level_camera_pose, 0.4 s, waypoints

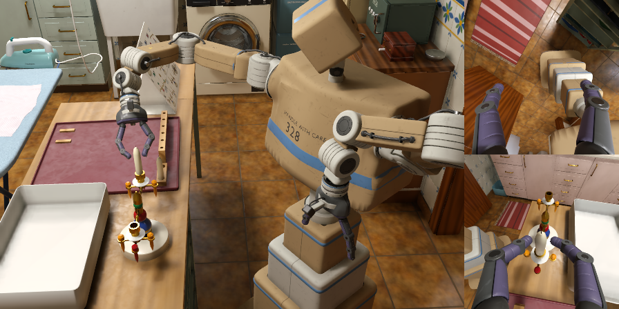R -296 839 1187, 16 62 -77, -98 0 -20, 30, tips 0 -24 146, 0 22 147. L 219 853 849, 0 100 0, -62 0 79, 126, tips 0 75 146, 0 -74 147. Base. Camera 1894, -1 58 81, 100 1 0
R426710547516562423402500480030t500500500i500500500 L555713462500600500438500579126t500500500i500500500 B500500500

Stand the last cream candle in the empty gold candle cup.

R426705549517562423402500479032i500502500
